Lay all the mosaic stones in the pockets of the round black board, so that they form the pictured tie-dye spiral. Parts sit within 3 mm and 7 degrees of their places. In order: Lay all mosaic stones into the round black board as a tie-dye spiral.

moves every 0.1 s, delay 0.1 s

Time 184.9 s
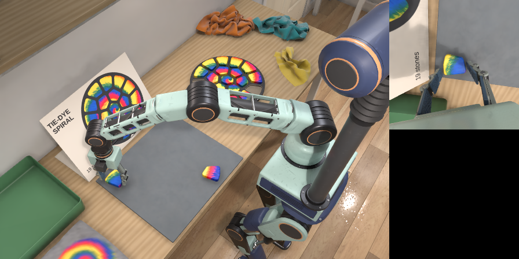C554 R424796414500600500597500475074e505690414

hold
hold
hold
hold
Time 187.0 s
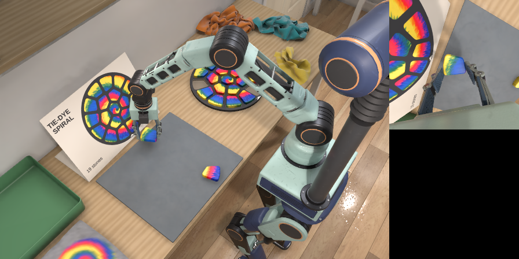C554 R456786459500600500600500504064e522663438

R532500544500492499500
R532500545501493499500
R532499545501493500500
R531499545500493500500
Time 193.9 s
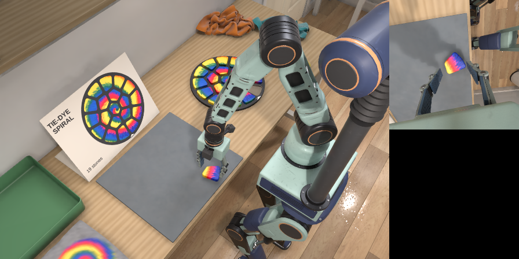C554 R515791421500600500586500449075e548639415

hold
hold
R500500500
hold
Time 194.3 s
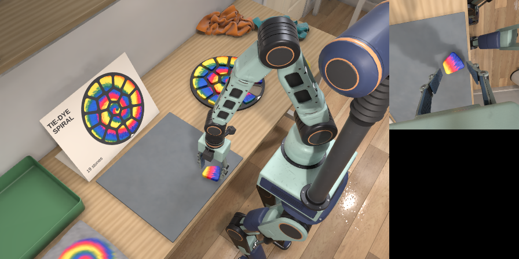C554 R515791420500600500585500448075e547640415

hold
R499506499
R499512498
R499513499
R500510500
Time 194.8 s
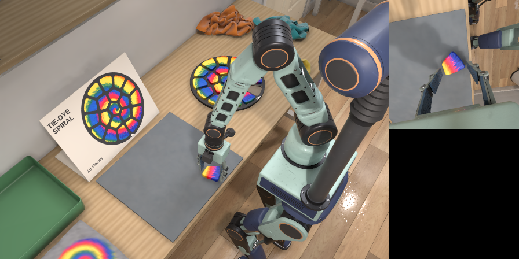C554 R515795419500600500585500448075e544642415

R500506500
R500503500
hold
hold
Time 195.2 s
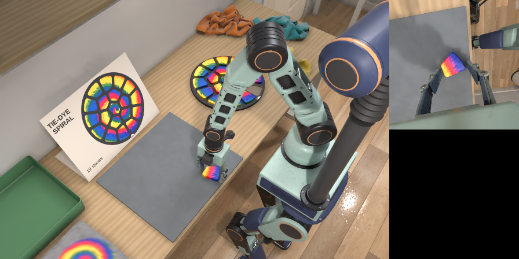C554 R515797419500600500586500448075e541643415

R500500500500500500487
hold
hold
hold
hold
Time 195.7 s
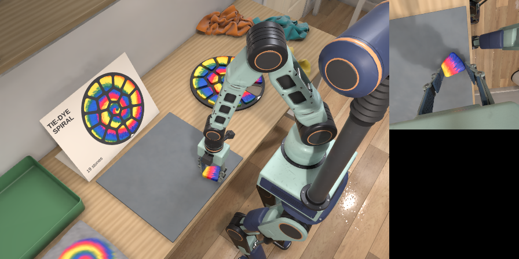C554 R515797419500600500586500448064e541644415

hold
R500493500
R500486500
R499483502
R498483505500501500500
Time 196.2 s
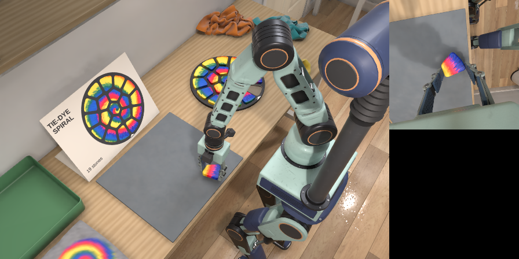C554 R515793420500600500585500448064e544642415

R495485513500502500500e513493509
R493488522500502500500
R491492533500502500500
R491495541500503500500
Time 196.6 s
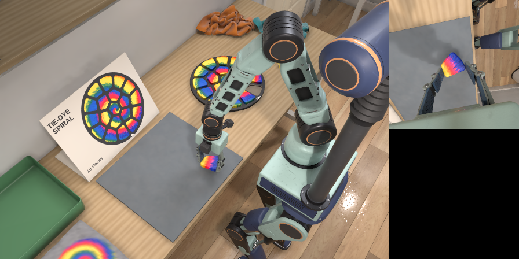C554 R513787427500600500584500446064e550638418

R496497548500503500500
R501499551500503500500
R507500551501503500500
R513500549501503500500
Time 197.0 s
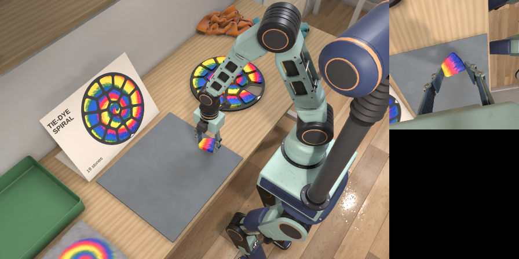C554 R511786445500600499582500443064e550639428

R520500547501503500500
R525500545501503500500
R529500543501503500500
R532500541500503500500
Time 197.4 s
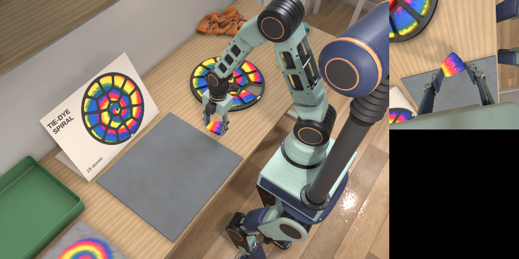C554 R521786468500600500579500439064e552640438

R534500539500503499500
R536499539501503499500
R536499537501503500500
R537500537501503500500
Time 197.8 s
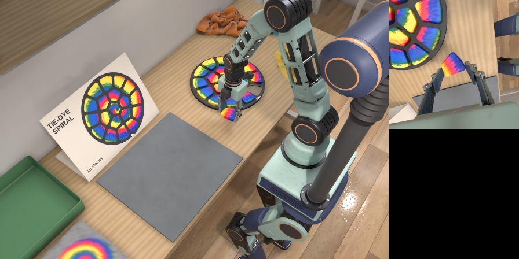C554 R536786486500600499576500435064e558640447

R536500538501503499500
R535500538500503499500
R533500539500503499500
R531501542501503500500
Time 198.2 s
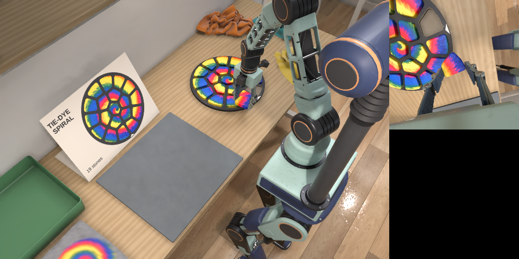C554 R551786502500600499573500432064e564642456

R526502542501503500500
R521502539
R515504535501503499500
R510506529
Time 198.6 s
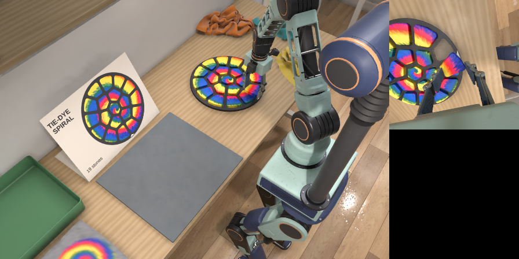C554 R562787520499600499571500429064e569646467

R505506521501502500500
R503506514500502500500
R502505509
R501503505
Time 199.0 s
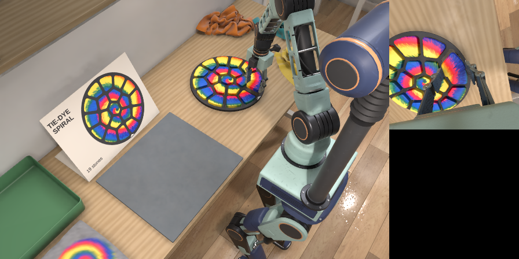C554 R564789528500600499568500427064e569651473

R500501501501500500500
hold
hold
hold
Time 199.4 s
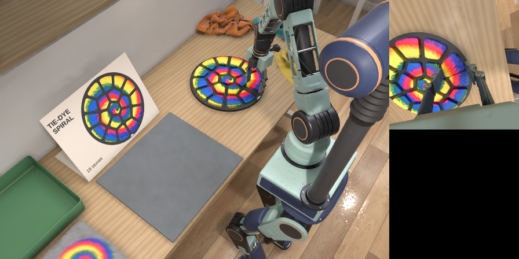C554 R564790529500600500568500427064e569652474

hold
R500505501
R501511501
R501513500
R500509500
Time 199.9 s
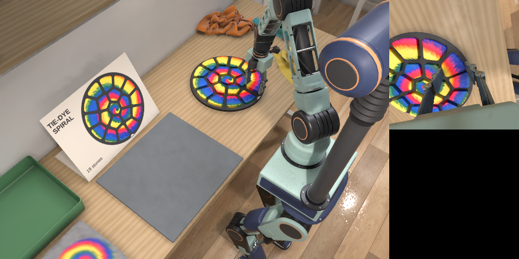C554 R565794529500600500568500427064e568654476

R500507500
R500505500
R500503500
R500502500
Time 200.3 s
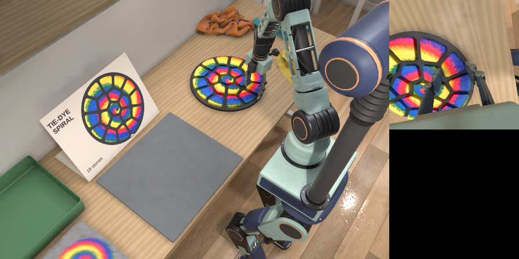C554 R564796529500600500568500427064e568656478

hold
R500501500500500500503
hold
hold
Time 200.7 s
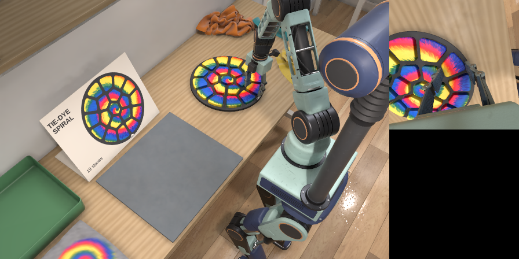C554 R564797529500600500568500427067e568656478

hold
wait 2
R500494500
R500486500
R500479500
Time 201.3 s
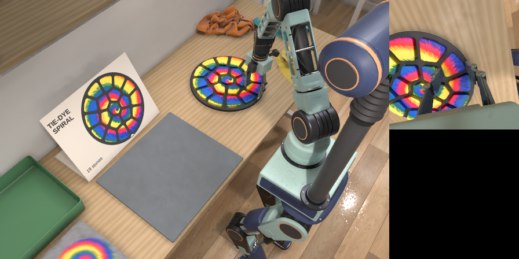C554 R564797529500600500568500427067e568656478

R500475499500500500540
R500468496500500500540
R502461491500500500540
R503459484499500500540
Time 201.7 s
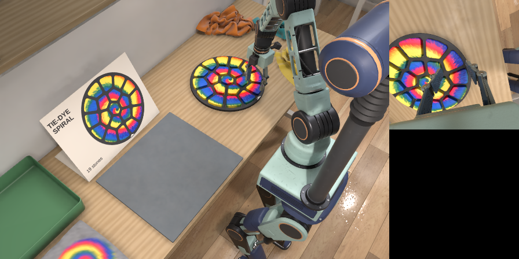C554 R565785529500600500568500427074e569649471

R504462479499500500540
R505467475500500500539
R506470472
R507475470
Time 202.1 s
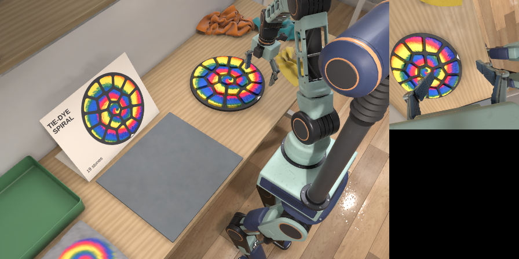C554 R566768520500600501568501427127e574639456

R507479470
R506483471
R506486472
R505489476
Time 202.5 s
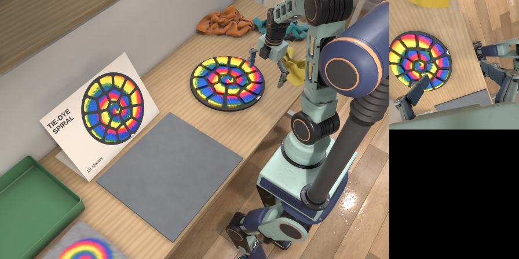C554 R570758507500600501568501427138e581632440

R504492481498500500500
R503495487
R501498493
R500499497
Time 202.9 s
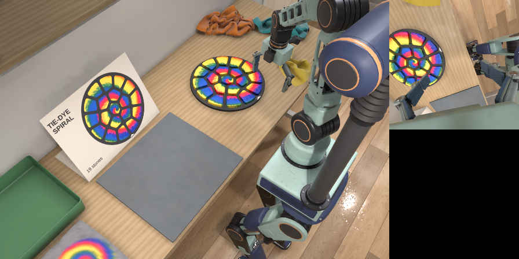C554 R572755498500600500568500427138e585630431

hold
hold
hold
hold
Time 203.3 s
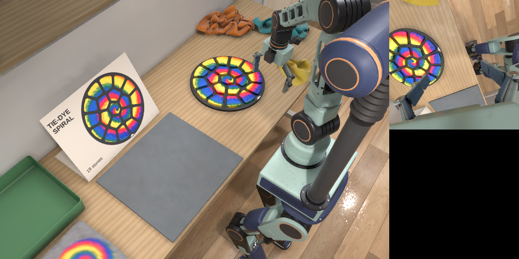C554 R572754498500600500568500427138e586630431

hold
hold
hold
hold
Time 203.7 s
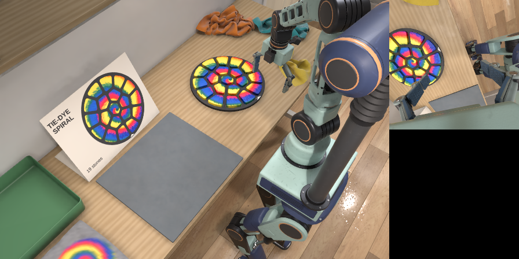C554 R572754498500600500568500427138e586630431

hold
hold
hold
hold
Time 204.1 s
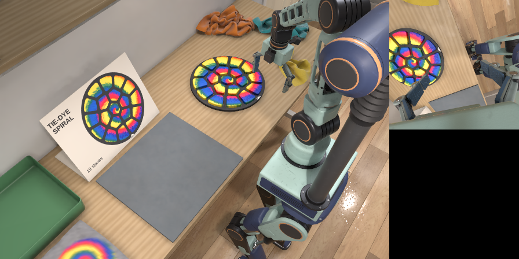C554 R572754498500600500568500427138e586630431

done
